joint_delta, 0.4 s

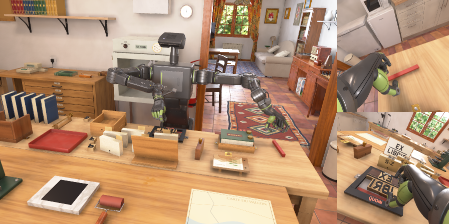R joints 97 22 -105 118 33 -72 116, 483 43 69, 24 31 -92, 97 0 25, 31, tips 17 15 107, 16 79 108, 6 43 70, -10 41 61, -22 41 54. L joints 106 73 -109 73 56 -80 108, 497 655 86, 29 4 -96, 15 -99 1, 31, tips 16 -15 108, 16 -79 108, 6 -43 74, -10 -40 66, -21 -39 60. Torso joints 378. Base. Camera 1780 324 643, -92 -18 -36, -21 98 3

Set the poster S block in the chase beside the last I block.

R557720492638508550438499t500500500i500500500m500500504r500500503l501498506 L516497473498508509504501t500500500i500500500m500500500r500500499l500500500 T502 B500500500
